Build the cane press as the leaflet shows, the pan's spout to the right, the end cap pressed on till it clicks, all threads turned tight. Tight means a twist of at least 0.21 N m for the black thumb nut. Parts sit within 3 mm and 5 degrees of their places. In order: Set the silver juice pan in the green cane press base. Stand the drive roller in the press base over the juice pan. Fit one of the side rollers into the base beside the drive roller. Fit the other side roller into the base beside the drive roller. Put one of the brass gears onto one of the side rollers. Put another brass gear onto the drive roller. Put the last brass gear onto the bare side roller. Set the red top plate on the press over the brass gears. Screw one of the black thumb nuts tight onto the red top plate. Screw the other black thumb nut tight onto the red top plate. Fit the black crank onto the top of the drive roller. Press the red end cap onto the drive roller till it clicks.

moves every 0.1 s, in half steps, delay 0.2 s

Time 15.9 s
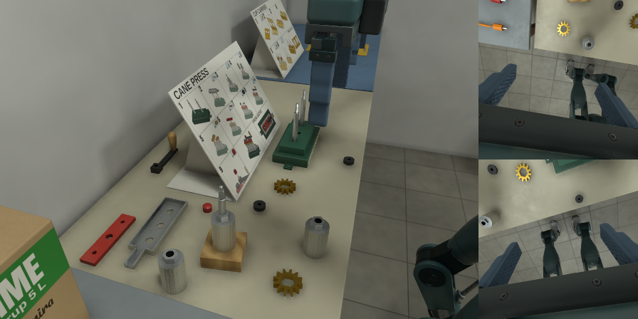C533 R560562444501600500540500592110e613518497 L525547354499600500540500592110e582499305

hold
R500504500 L500506500
R500518500e500518500 L500518500e500518500
R500536500e500536500 L500534500e500536500
R500548500e500546500 L500546500e500544500
R500552500e499548503 L500554500e499546498
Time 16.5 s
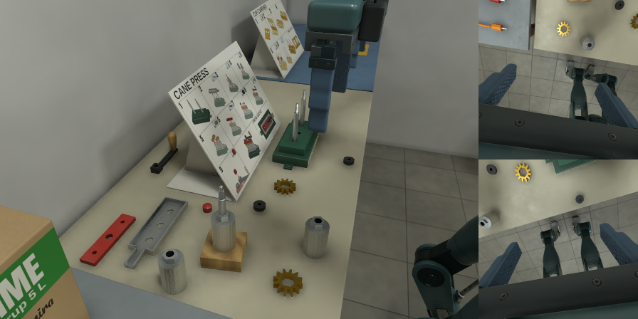C533 R560568444501600500540500592110e613522497 L525553354499600500540500592110e582503305

R500548500e501546502 L500550500e499544498
R500540500e500540500 L500540500e500542500
R500540500e500540500 L500538500e500542500
R500536500e500538500 L500534500e501540502
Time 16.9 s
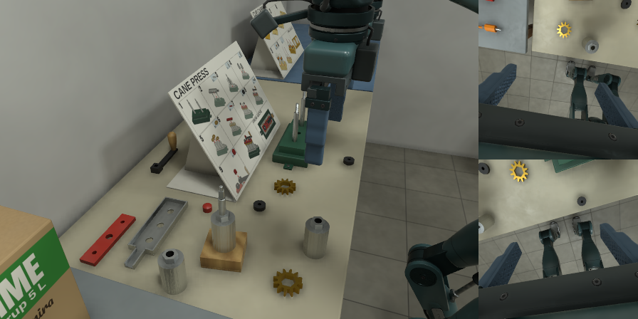C533 R560578444501600500540500592110e613531497 L525563354499600500540500592110e581512304

R500524500e501530497 L500524500e501532504
L500508500
hold
R500498500
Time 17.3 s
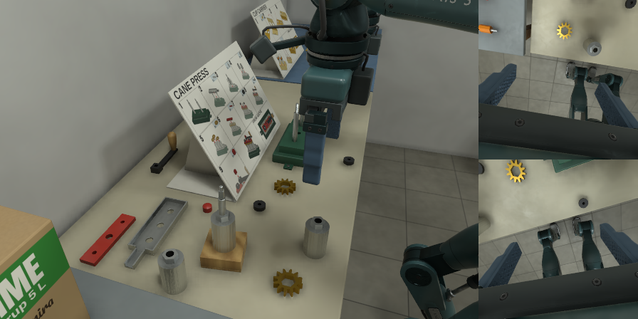C533 R560582444501600500540500592110e613537497 L525567354499600500540500592110e582519305

hold
hold
hold
L501500497
L501498491500496500500
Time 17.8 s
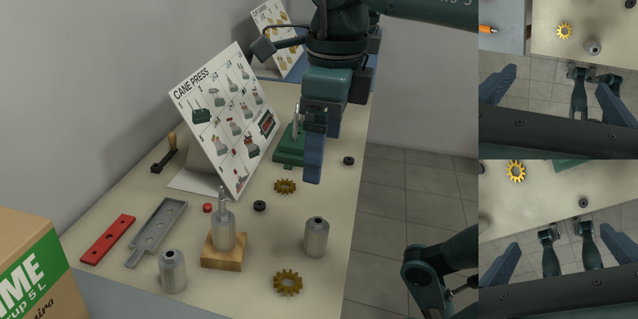C533 R560582444501600500540500592110e613537497 L525567354499600500540500592110e582519305

L501496485501494502500
L502494478501492502500
L504494471501490502500e517500483
L504494466503488501500e521498481
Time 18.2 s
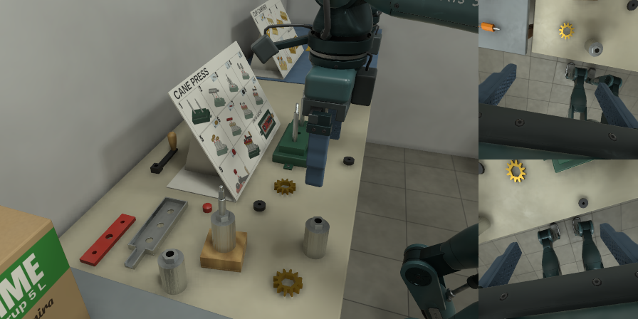C533 R560582444501600500540500592110e613537497 L525566350498600500535500594110e583519303

L507496463503486501500e524504478
L509496456503484501500e524508474
L512496453503482501500e527512470
L514498452504480500500e528514468
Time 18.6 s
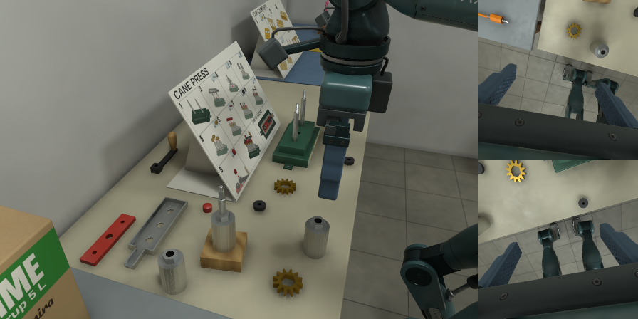C533 R560582444501600500540500592110e613537497 L527565341497600502525499597110e588520298

L516504451506480498500e528518468
L518506451506480498500e528522468
L520510452506478498500e530528467
L520514456507478497500e528532468
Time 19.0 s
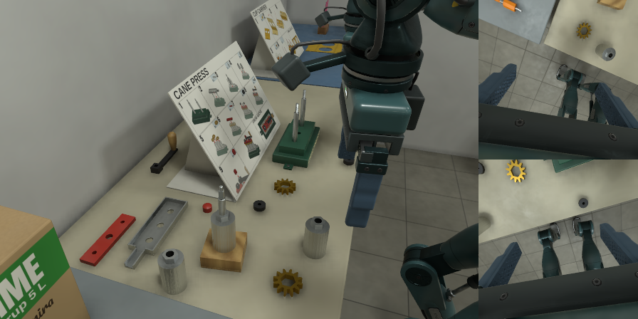C533 R560582444501600500540500592110e613537497 L530565332497600506511494599110e595524290

L522518462511480496500e526536467
L522522468510482494500
L520528475510484494500
L520532484510486494500
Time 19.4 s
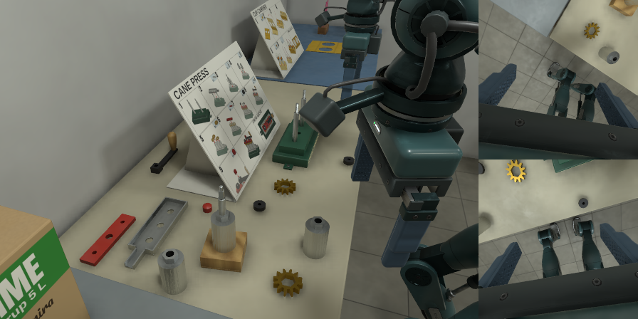C533 R560582444501600500540500592110e613537497 L535570322499599514494486599110e601532283

L521532492512488491500e509554477
L519532499512490491500e502556482
L514532510512492491500e495554487
L513530518510494492500e490552491
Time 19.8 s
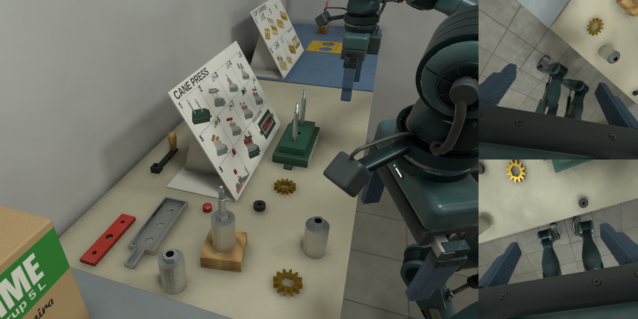C533 R560582444501600500540500592110e613537497 L539576321502597522485478597110e603544278

L512528525507498491500e483550496
L508526533507500491500e477548500
L506522538506502493500e474544504
L506518543502504495500e471536507
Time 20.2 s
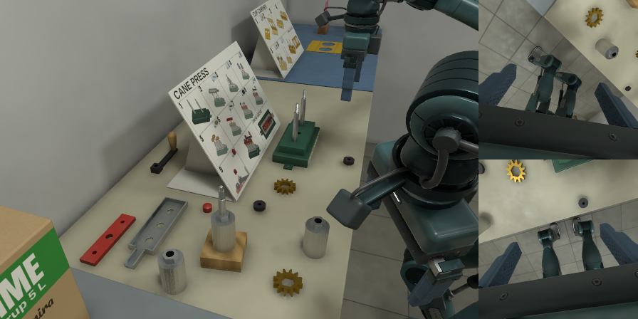C533 R560582444501600500540500592110e613537497 L541583327508595530481472594110e599554277

L506512545500506496500e466530511
L505508547499506496500
L505504547497508499500
Re502500499 L504498545496508500500e462510519
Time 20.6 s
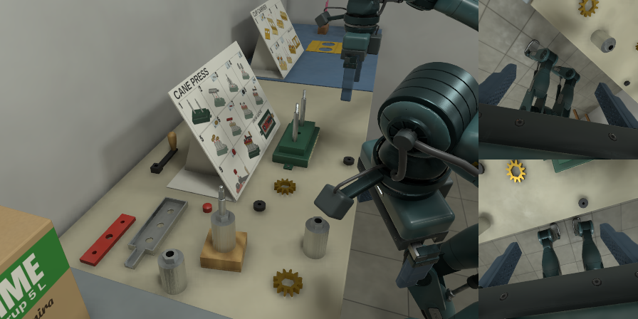C533 R560582444501600500540500592110e613537497 L542586337512595529484473595110e592561279

L506494543494508500500e465502522
L504490545493508503500e462496525
Re500500500 L505490541489508504500e465490522
L504490533489506504500e472486521
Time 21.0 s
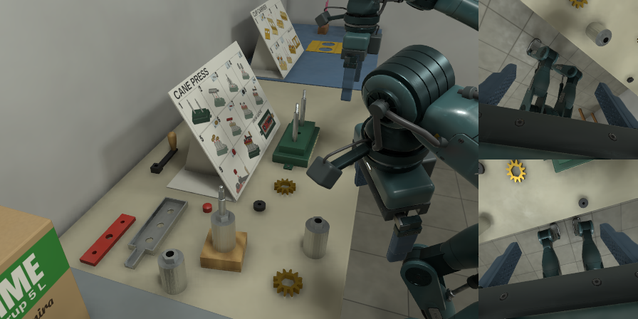C533 R560582444501600500540500592110e613537497 L543584346513596524490477597110e584563284

L503484529490506506500e474484521
L504486526490506506500e474480523
L504486522488504507500e479478519
L505486518488502507500e483476517
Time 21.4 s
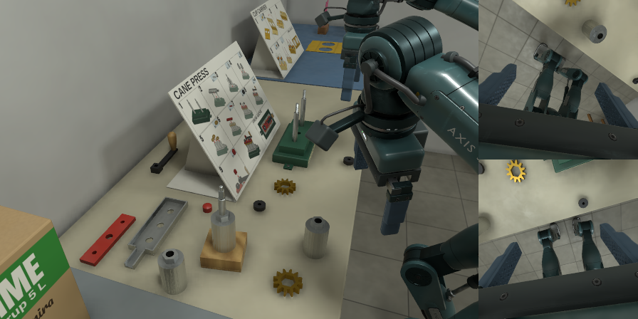C533 R560582444501600500540500592110e613537497 L544581353510599514496486599110e578559288

L503486514490502508500e487476516
L502486512490502508500e487480516
L504486509490502508500e490482512
L503490507491500505500e493484509
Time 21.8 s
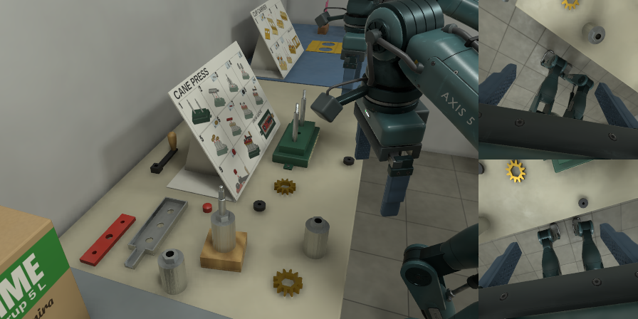C533 R560582444501600500540500592110e613537497 L545579356505600507497493600110e575554292

L502492506493500505500e495484508
L500492504495500504500e496488506
L501494502497500503500e498490505
L501496502
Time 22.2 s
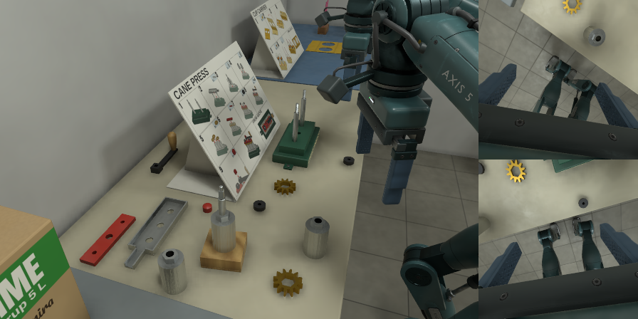C533 R560582444501600500540500592110e613537497 L545576357501600501498499600110e574551294

L500498500498500501500
hold
L500500500
hold
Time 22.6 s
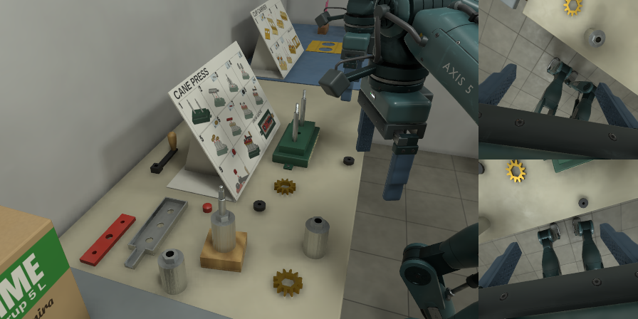C533 R560582444501600500540500592110e613537497 L545576357500600500498500600110e573550294

hold
B503499500
B510495501
B521490503
B532485505
B542481506
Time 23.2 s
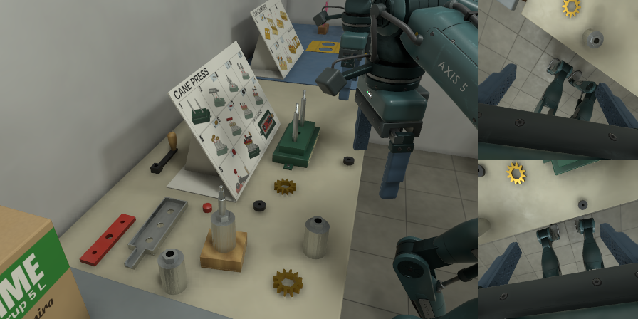C533 R556582448501600500539500592110e610537500 L541576361500600500497500600110e571550297

B549477507
B555474508
B558473508
B559473508
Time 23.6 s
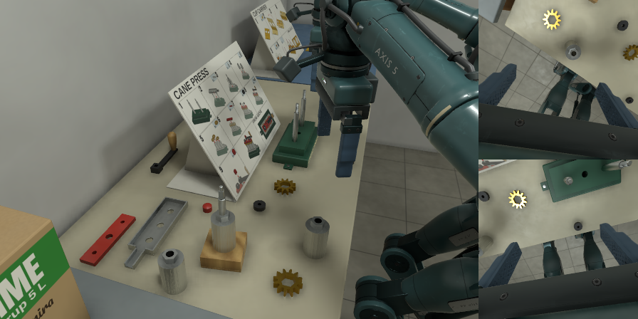C533 R541582462501600500537500593110e593537516 L528576375500600500495500600110e558550312

B557474508
B554475508
B548478507
B540482506
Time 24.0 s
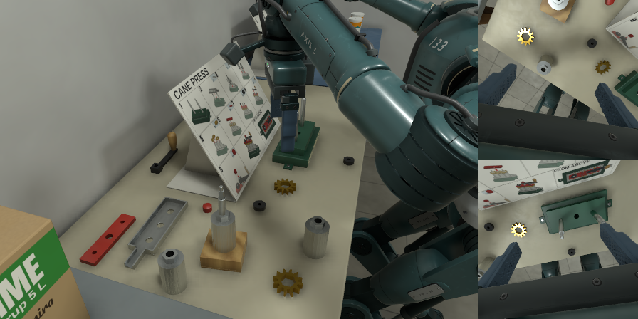C533 R521582480501600500535500594110e572537535 L510576392500600500493500600110e542550330

B530486504
B519490503
B509496501
hold
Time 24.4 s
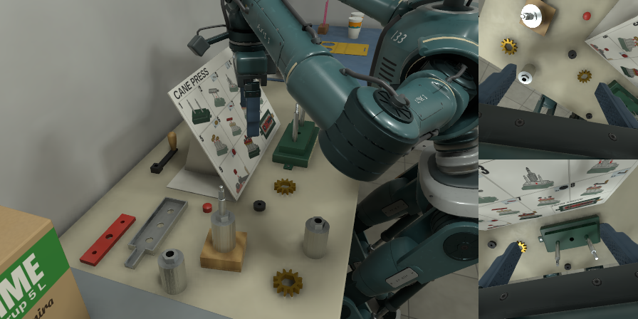C533 R510582489501600500534500594110e559537545 L500576402500600500491500600110e532550340

hold
hold
hold
hold
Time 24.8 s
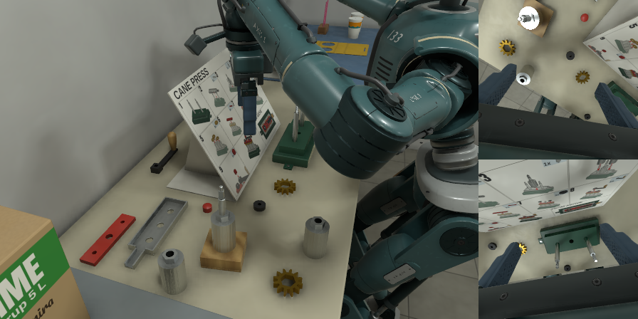C533 R510582489501600500534500594110e559537545 L500576402500600500491500600110e532550340

hold
R515500522500504500500 L481514490500490500476
R531500548500510500500 L458532480500478500500
R543500569500514500500 L440546472500466500500
R551500579500518500500 L426556464500458500500
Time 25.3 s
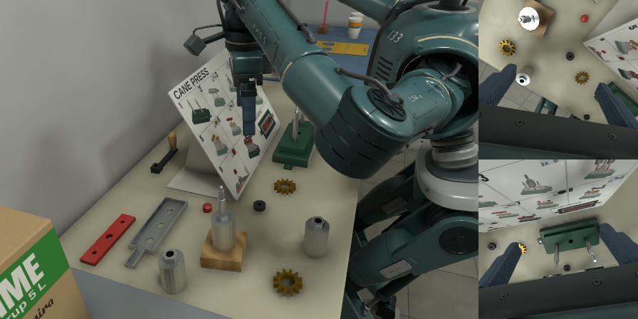C533 R513582494501600500537500593110e562537550 L496579400500600500484500599110e532552340

R559500587500520500500 L419562462500454500500
R561502592500520500500e580508570 L416566466501452502500
R562502594500520500500e584508562 L417570480499450503500
R562500594499520498500e589514558 L417574495499444503500
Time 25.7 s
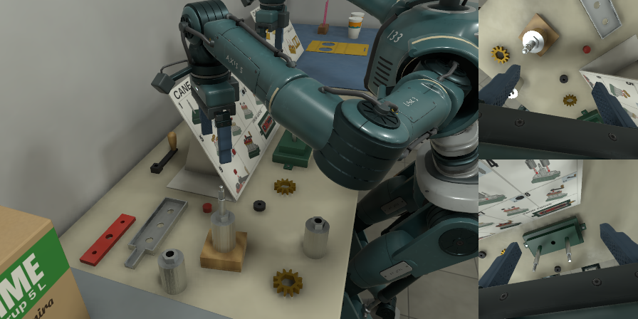C533 R523582510500600500548500588110e577539566 L481590393501600500456500590091e531555341

R562500594499520498500 L421576517500442500500
R562502594502520499500 L426574537501442502500
R562502594502520499500 L434576551499442503500e447510563
R561500592500520500500 L442576556499446503500e450512566
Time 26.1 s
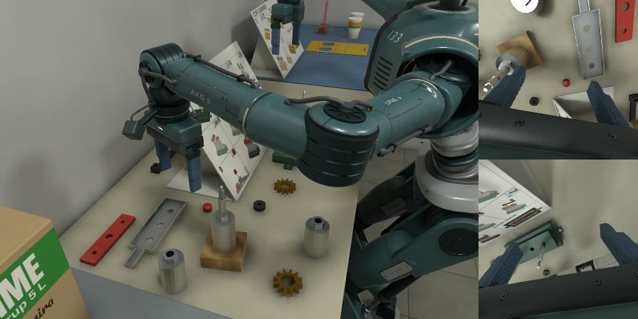C533 R536582531500600499561501579110e597544578 L464606393501600500424501565086e522558349

R558500589500520500500 L456580547501458502500
R555500584502518499500 L471584530501472502500
R546500570501514497500 L487574516
R535500553499512498500 L497558508501496502500
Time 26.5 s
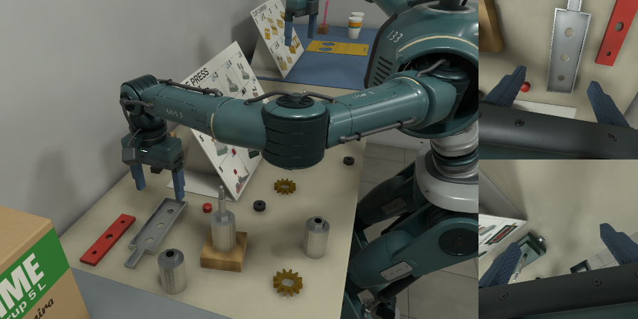C533 R549582551499600500572501569110e616550583 L453623402500600500406501534086e514562361

R520502529 L499534503
hold
hold
hold
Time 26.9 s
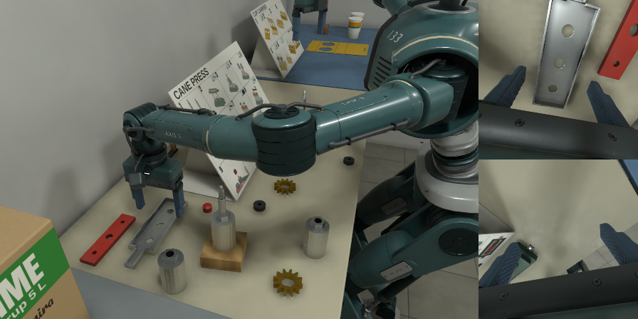C533 R555583560500600499577500564110e623553583 L452634404500600500405500531086e513566362

hold
hold
L501516497
L501532497499502498500
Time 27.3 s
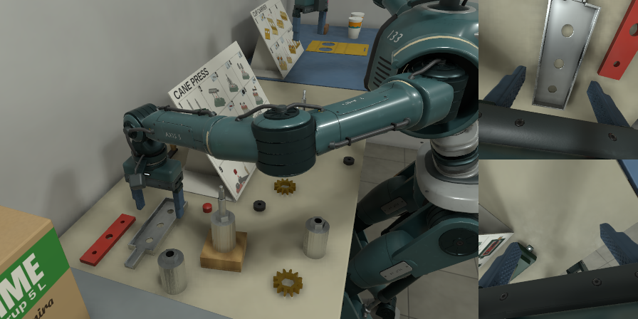C533 R555583560500600500577500564110e622552583 L452634404499600500405499531086e513566362

L501538497
L500532500502500499462
L499520498
hold
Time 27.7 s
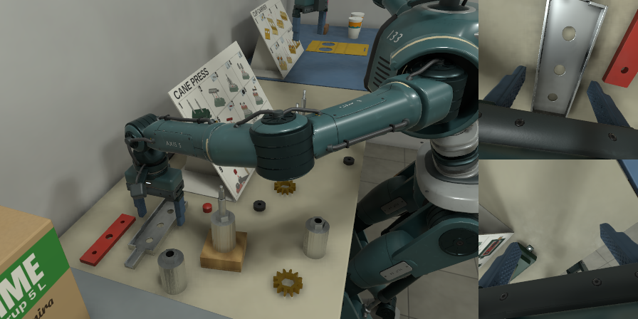C533 R555583560500600500577500564110e622552583 L452641403500600500405500531078e513569363

hold
hold
hold
L500496500
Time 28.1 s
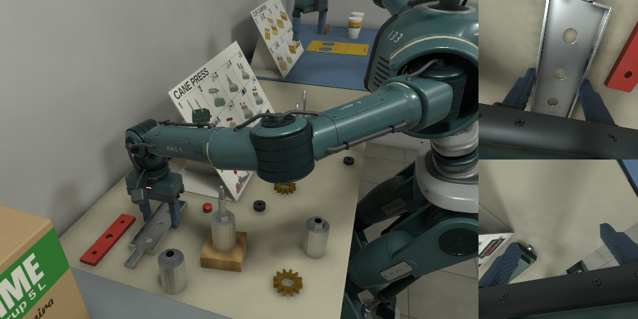C533 R555583560500600500577500564110e622552583 L452642403500600501405500531060e513569363

L500480500
L500458500e500474496
L500430500
R501500502 L500410500498500501500
L500398500
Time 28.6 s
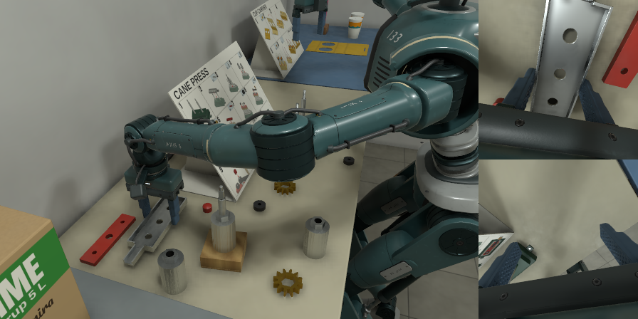C533 R555583560500600500577500564110e622552583 L452636403500600501405500532060e513565362

L500390500
L500386500
L500386500
L498388501e501454513
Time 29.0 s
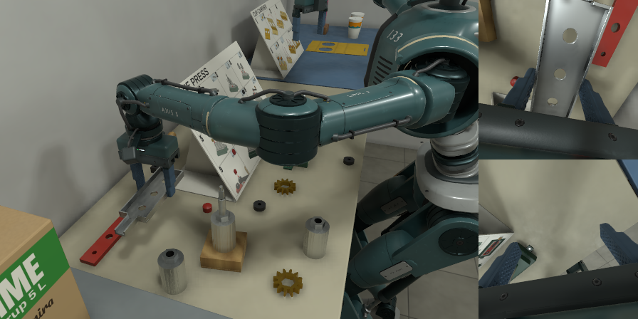C533 R555583560500600500577500564110e622552583 L452613403500600500405500531060e514557361

L500388500e498450518
L503388501500504500500e499454520
L511392506500510500500e501458519
L536416521500528500500e508468503
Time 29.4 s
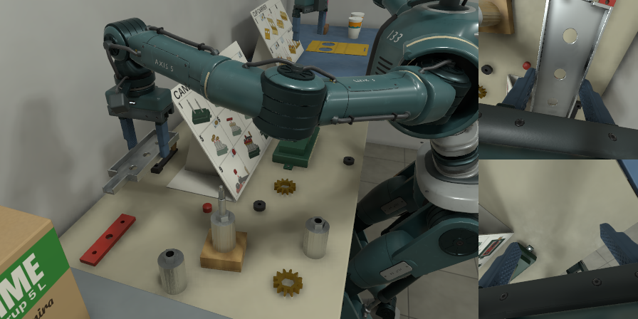C533 R555583560500600500577500564110e622552583 L452586403500600501405500532060e514547364

L560444533500546500500e514480486
L575470540500558500500
L580488542500562500500
L581498544499562498500e513494482
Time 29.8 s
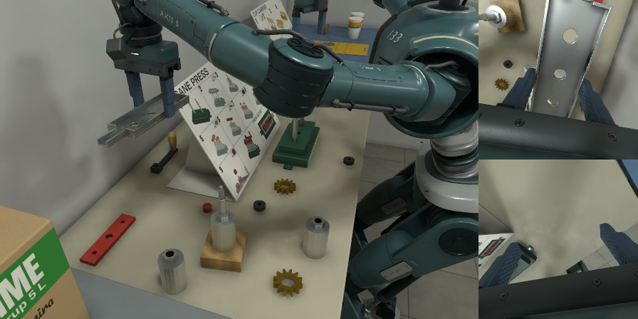C533 R555582560500600500577500564110e622552583 L463572410500600500419500559060e516542362

L580498542499562498500e514484486
L579498545500562500500e510488492
L577500545502562499500e504494499
L574502547501562497500
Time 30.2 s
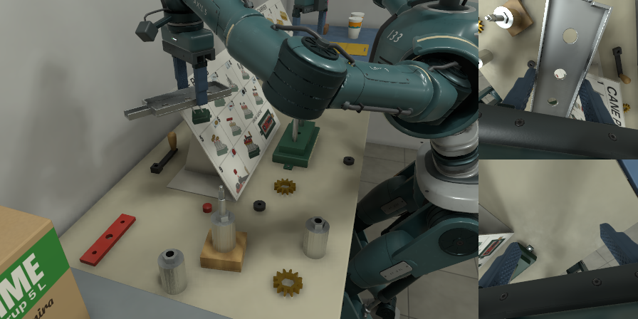C533 R555583560500600500577500564110e622552583 L478571418500600500450500586060e519541359

L568502549499562498500
L562504551500562500500
R500500500 L556508551500562500500
L550512554502562499500
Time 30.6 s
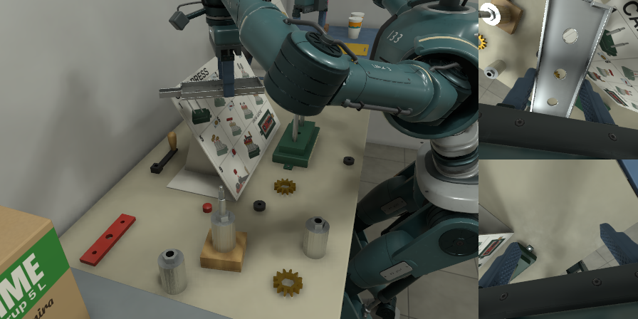C533 R555583560500600500577500564110e622553583 L495572430500600500500500600060e517540362

L546512558502562499500
L540516560499562498500e481494546
L532518561500560500500e481496550
L526522563500562500500e479502553
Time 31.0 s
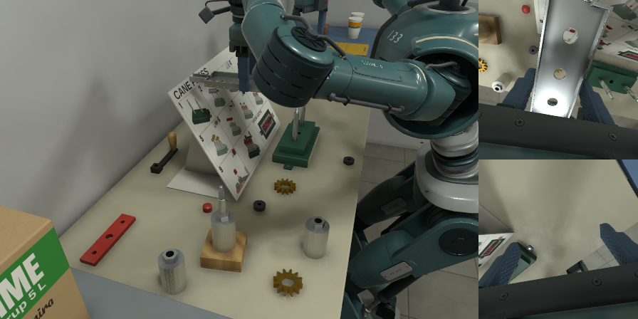C533 R555582560500600500577500564110e622552583 L505575442500600500546500589060e513539370

L522524564502562499500e481504557
L517526568502562499500
L512528570500560500500
L508530572500562500500
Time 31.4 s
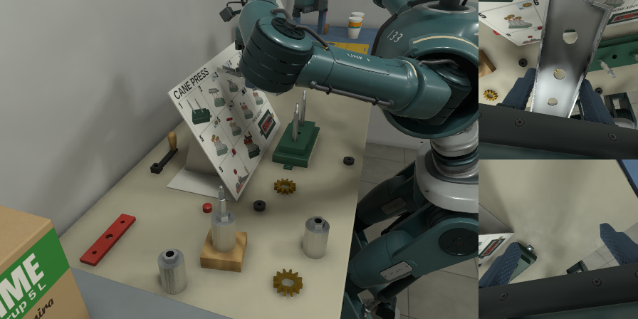C533 R555583560500600500577500564110e622552583 L510580454500600500577500563060e509540383

L504532571502562499500
L502532572503562501500
L502532572503562501500
L504532571500560500500e500514568
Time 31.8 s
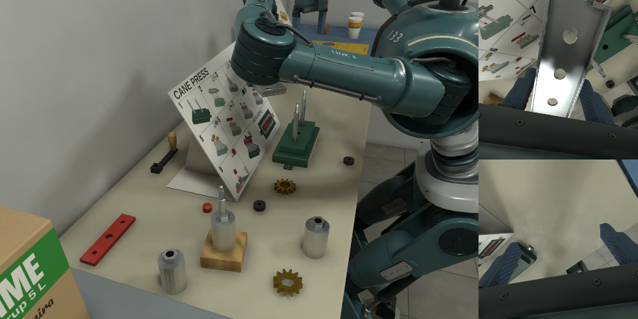C533 R555583560500600500577500564110e622552583 L511586470501600500598499522060e506545398

L504530567500558500500e504512567
L502524555503548501500e504514550
L500518540502536499500e504512539
L502510521500518500500
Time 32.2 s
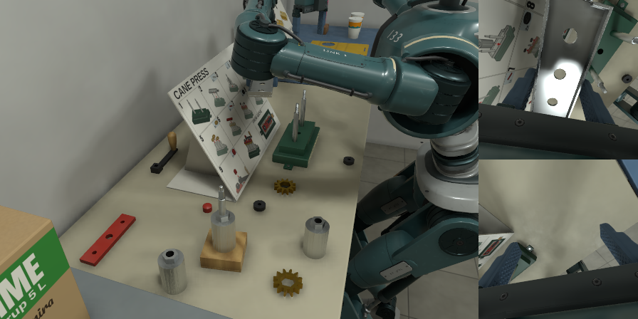C533 R555583560500600500577500564110e622552583 L512593485500600499597499478060e506548412

hold
L500498500
L499498498502500499500
L500498500
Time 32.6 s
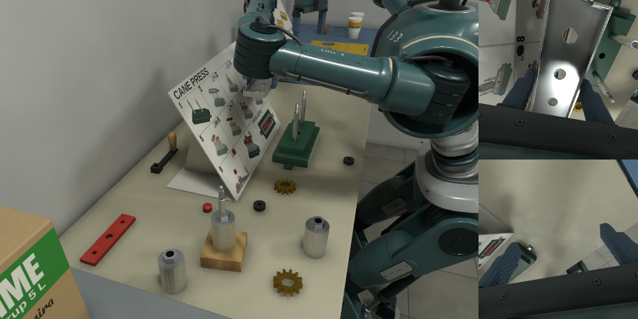C533 R555583560500600500577500564110e622552583 L512595489500600500594500466060e507549415

L504498499
L521500494
L542502486
L559502480498500501500
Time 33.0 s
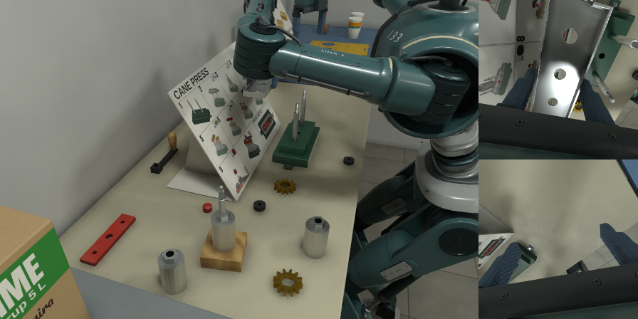C533 R555583560500600500577500564110e622552583 L513595489500600500594500466060e506549414

L569502478
L572502477
L569504478500500500500e502490499
L559508480
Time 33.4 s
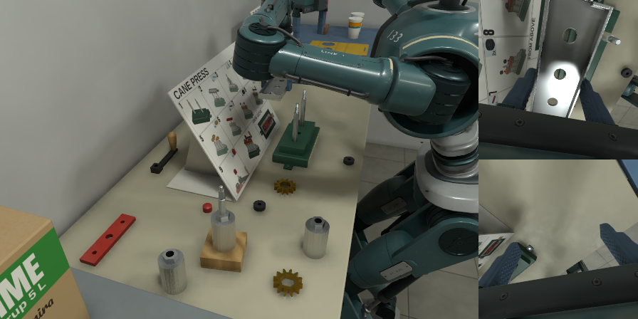C533 R555583560500600500577500564110e622552583 L528596484500600499594500466060e506549413

L546512485
L525516493
L508518499
L502518499
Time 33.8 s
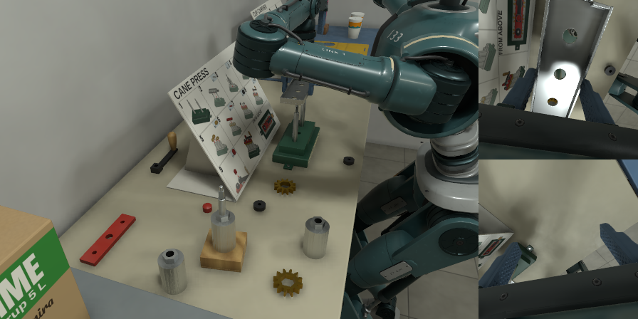C533 R555583560500600500577500564110e622552583 L537598481500600500594500466060e506549413

L500518500
L500516500
L500514500
L500508500
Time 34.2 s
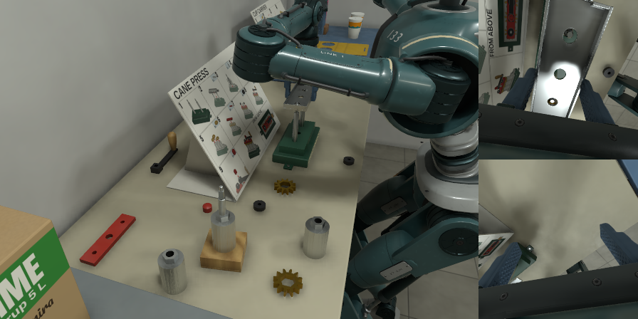C533 R555583560500600500577500564110e622552583 L538602481500600499594500466060e506551413

hold
hold
L500508500
L500516500
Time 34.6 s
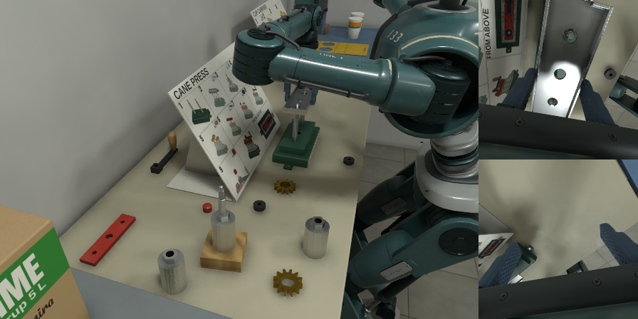C533 R555583560500600500577500564110e622552583 L538604481500600499594500466060e506551413

L500522500
L500524500
L500536500
L499550498
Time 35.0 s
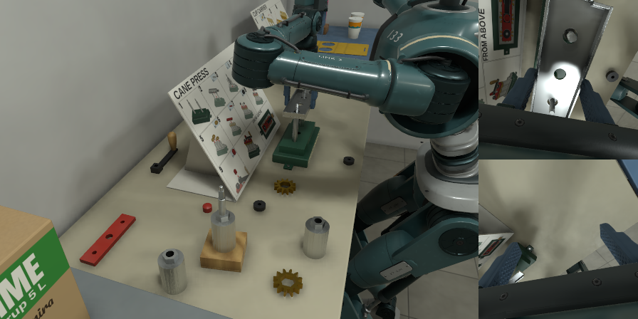C533 R555583560500600500577500564110e622552583 L538608481500600500594500466060e506554414

L500556500
L500556500
L500554500e498524501
L500548500e499520503
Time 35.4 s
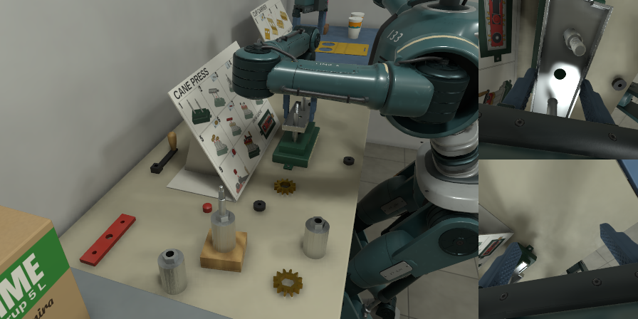C533 R555583560500600500577500564110e622552583 L538622481500600499594500466060e505560414

L502536499e499516503
L502524499
L500510500
hold
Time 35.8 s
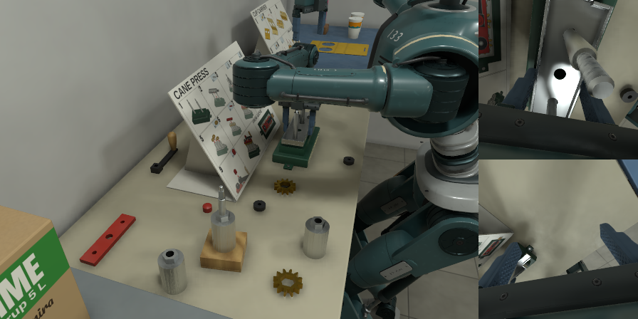C533 R555583560500600500577500564110e622552583 L538629481500600499594500466060e505564415

hold
hold
L500500500500500500516
hold
hold
